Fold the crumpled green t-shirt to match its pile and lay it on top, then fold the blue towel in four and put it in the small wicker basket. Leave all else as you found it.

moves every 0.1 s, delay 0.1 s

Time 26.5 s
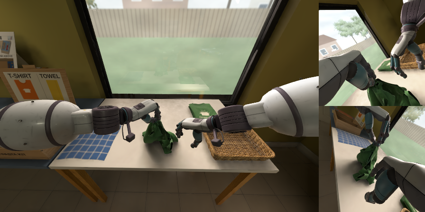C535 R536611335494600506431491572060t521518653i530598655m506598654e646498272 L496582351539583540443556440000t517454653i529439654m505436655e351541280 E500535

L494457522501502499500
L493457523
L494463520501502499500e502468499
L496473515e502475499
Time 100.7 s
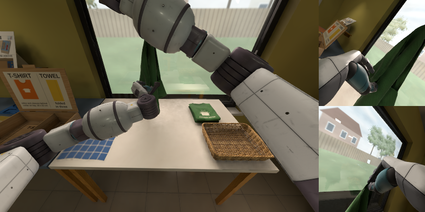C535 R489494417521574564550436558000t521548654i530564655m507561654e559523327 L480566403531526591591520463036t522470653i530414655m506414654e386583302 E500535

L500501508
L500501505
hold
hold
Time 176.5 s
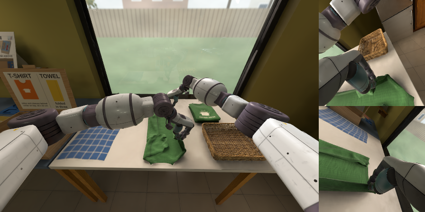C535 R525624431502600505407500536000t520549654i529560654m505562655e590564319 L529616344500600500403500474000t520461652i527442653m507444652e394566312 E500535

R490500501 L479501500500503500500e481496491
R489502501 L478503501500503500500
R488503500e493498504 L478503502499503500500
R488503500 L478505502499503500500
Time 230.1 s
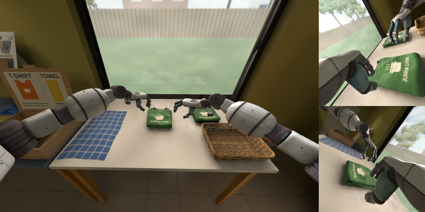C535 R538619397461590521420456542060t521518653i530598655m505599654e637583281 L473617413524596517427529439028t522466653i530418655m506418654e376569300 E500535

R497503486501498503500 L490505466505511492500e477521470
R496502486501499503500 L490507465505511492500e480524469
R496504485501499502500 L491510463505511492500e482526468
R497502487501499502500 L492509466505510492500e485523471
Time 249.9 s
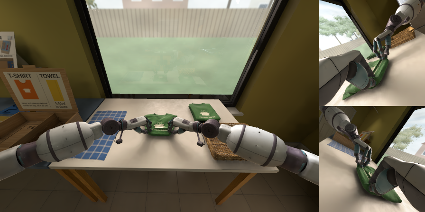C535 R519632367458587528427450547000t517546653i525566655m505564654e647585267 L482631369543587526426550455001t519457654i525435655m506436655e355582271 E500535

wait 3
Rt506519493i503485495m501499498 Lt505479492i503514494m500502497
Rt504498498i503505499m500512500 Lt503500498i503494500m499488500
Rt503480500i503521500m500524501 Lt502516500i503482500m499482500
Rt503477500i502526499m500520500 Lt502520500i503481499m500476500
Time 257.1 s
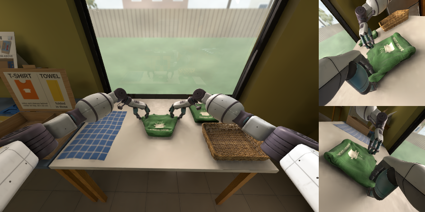C535 R534636409486599504405486527025t522535653i530581655m506580654e614580303 L467635409513599503404514476027t521466653i530418655m506420654e387578304 E500535

Rt500504500i500494500m500495500 Lt500496500i500505500m500505500
Rt500504500i500493499m500495500 Lt500496500i500505500m500505500
Rt500504500i500493499m500495500 Lt500496500i500506500m500505500
Rt500504500i500494500m500495500 Lt500496500i500506500m500505500
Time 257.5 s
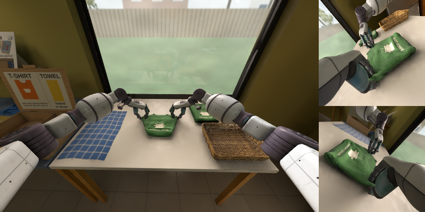C535 R534636409486599504405486527014t522540653i530573655m506575654e614580303 L468635409513599503404514476017t521462653i530423655m506426655e387578304 E500535

Rt499504500i500495500m500495500 Lt500495500i500506500m500505500
Rt499505500i500495500m500495500 Lt500495500i500506500m500505500
Rt500505500i500493500m500495500 Lt500495500i500506500m500505500
Rt500505500m500495500 Lt500495500i500507500m500506500
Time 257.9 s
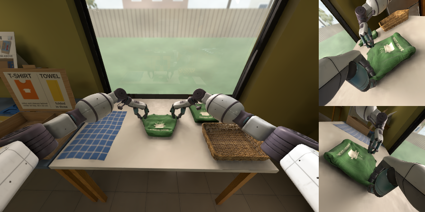C535 R534636409486599504405486527005t521543653i530569655m506570655e614580303 L468635409513599503404514476008t521458653i530429655m506431655e387578304 E500535

Rt500506500i500492499m500495500 Lt500495500i500508499m500506500
Rt500506500m500494500 Lt500495500i500508499m500506500
Rt501504499m500499499 Lt500493499
Rt502514495i499489496m501495497 Li500506498m500504498
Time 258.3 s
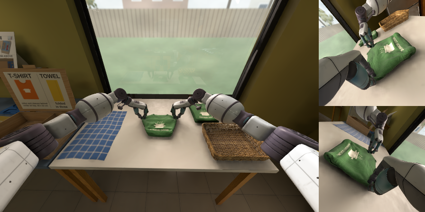C535 R534636409486599504405486527000t521545655i530565656m506565656e614580303 L468635409514599503404514476000t521455654i530434656m506436656e387578304 E500535

Rt503524492i499483494m501492496 Lt502482494i499512495m501507496
Rt504531488i499478491m501489495 Lt503473490i499518493m501510494
Lt504469488i499520492m501511495
Lm501510495
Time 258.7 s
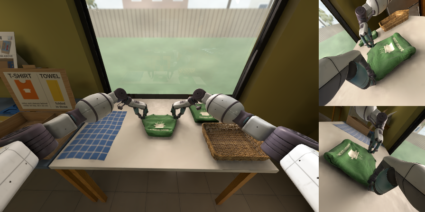C535 R534636409486599504405486527000t520546654i529565656m506564655e614580303 L468635409514599503404514476000t521455654i530437655m506438655e387578304 E500535

Lt504469488
hold
hold
hold
R500496499 L500497500e497495500
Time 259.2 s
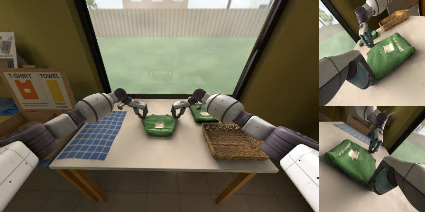C535 R534636409486599504405486527000t519546654i525565655m506564655e614580303 L468635409514599503404514476000t518455654i525437655m506439655e387578304 E500535

R500492498 L500493498
R500486496 L499486496
R500482495 L499482495
R501480494 L500479495
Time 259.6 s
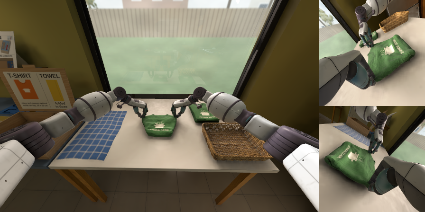C535 R534632407487599504405486527000t519546654i525565655m506564655e616579302 L467631407513599503404514476000t518455654i525437655m506439655e385575304 E500535

R500481494e508489498 L500481495
R500481495 L500481495
R500481495 L499482495
R500486495 L500485495
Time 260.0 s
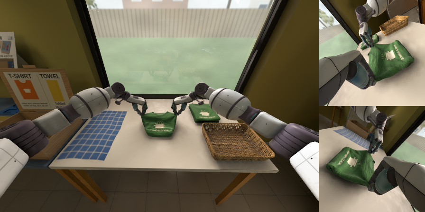C535 R534623405487599504405486527000t519546654i525565655m506564655e620575301 L467622405513599504404514476000t518455654i525437655m506439655e381572303 E500535

R500489497 L500489497
R500494499 L500494499
L500498500
hold
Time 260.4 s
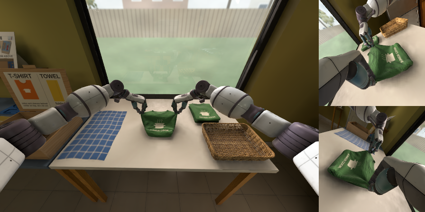C535 R534620404487599504405486527000t519546654i525565655m506564655e621574301 L467619404513599503404514476000t518455654i526437655m506439655e380571302 E500535

hold
L500500500
R500499499 L500499499
R500494496502501500500 L500495496502500500500
R500489492504501500500 L500489492504499500500e487493493
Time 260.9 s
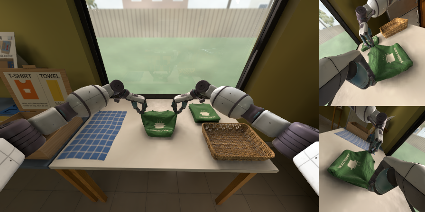C535 R533619404487599504405486527000t519546654i525565655m506564655e621573301 L468619404513599504404514476000t518455654i526437655m506439655e380570302 E500535

R501482486506501499500 L499482486506499501500e480490488
R500477481507501499500 L499477482508499501500e476490484
R500477479508501499500 L499478479508499501500e476492482
R499480478508501499500 L500479479508499500500e477492482
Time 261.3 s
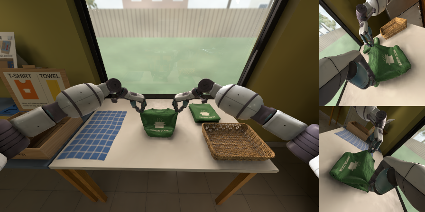C535 R534610397488598515405484527000t519546654i525565655m506564655e630570294 L467610397512598515404515476000t518455654i526437655m506439655e370566296 E500535

R499483478508501500500 L500483478508499500500e477492481
R500485477508501500500 L500486477507499500500
R500486475507501500500 L500486476506499500500
R500487474505501501500e519491482 L500487475506499499500
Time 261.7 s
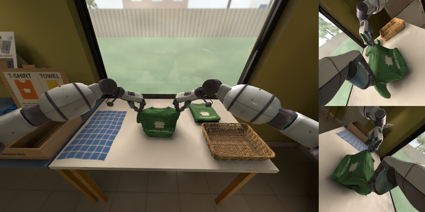C535 R533604389490596526405482527000t519546654i525565655m506564655e637568288 L467603389511596525405518476000t518455654i526437655m506439655e362563289 E500535

R500489473505501501500 L499488474506499499500
R500490472505501501500 L499489473505499499500
R499492471505501501500 L499491471505499499500
R499492471505501501500 L499493471505499499500
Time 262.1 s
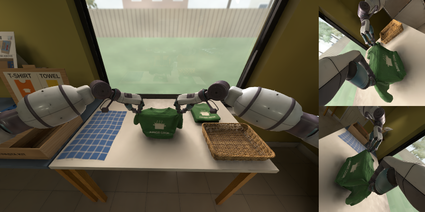C535 R533599377489593534406479527000t519546654i525565655m506564655e646565279 L467598377512593534405521476000t518455654i526437655m506439655e354562281 E500535

R500494470505501501500 L500495471505499499500e483494478
R500496471505500501500 L500496471505499499500e484493478
R500499472 L499499472503500499500
R500503472501499501500 L499502473501501498500
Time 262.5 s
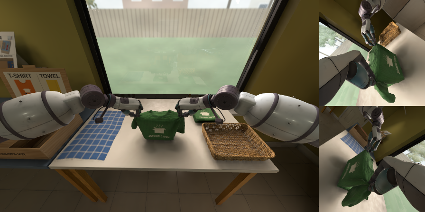C535 R533596364488590542407476526000t519546654i525565655m506564655e654564268 L467596364513590542406524476000t518455654i526437655m506439655e346559269 E500535

R500506472501499502500 L499505473501502498500
R500507472501498502500 L498506472500502498500
R500507472500498503500 L499507472500502498500
R501509472500498502500 L499510472500502498500
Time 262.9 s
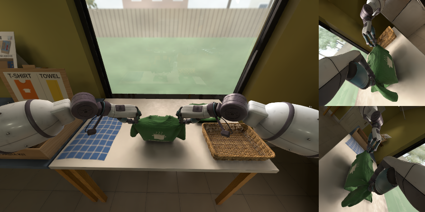C535 R533599353485589543407473524000t519546654i525565655m506564655e657564261 L467598353516589542406527478000t518455654i526437655m506439655e342559262 E500535

R500510473500498502500e510495481 L499511473500502498500
R499511474500498502500 L499511474500502498500
R500512476499498502500 L499511476499502497500
R501513477497497502500 L499513477497503497500
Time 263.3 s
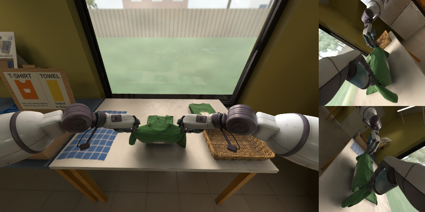C535 R533604340481588543407469521000t519546654i525565655m506564655e662562251 L467603340521588542407531481000t518455654i526437655m506439655e337559251 E500535

R501515479496496502500 L500515478496504498500
R501517480495496502500 L499517480496504498500e496497490
R500520480495496502500 L499520480495504498500
R500521481496496502500 L499521480495504498500
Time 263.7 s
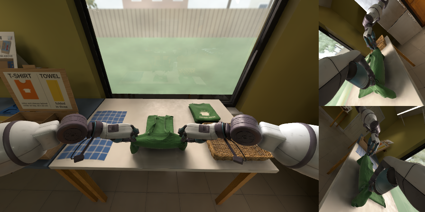C535 R533611330476590536407468518000t519546654i525565655m506564655e664562246 L467610330526590536407533485000t518455654i526437655m506439655e335558246 E500535

R500521482496496502500 L499522481495504499500
R501522482495496502500 L499522482495504499500
R501522483495496502500 L500522483495504498500
R500522484494496501500 L500522484495504498500
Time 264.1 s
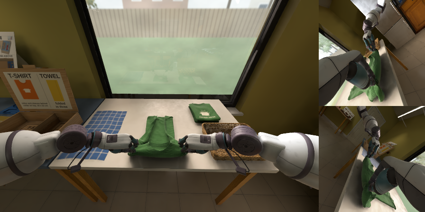C535 R533620322471591529407466514000t519546654i525565655m506564655e665563242 L466620322530591527407534488000t518455654i526437655m506439655e334560243 E500535

R500522485494496501500 L499522485495504499500
R500522486494496501500 L499522486494504500500
R500519489495497500500e499503501 L500519489495503500500
R500514493497498500500 L500514492496503500500
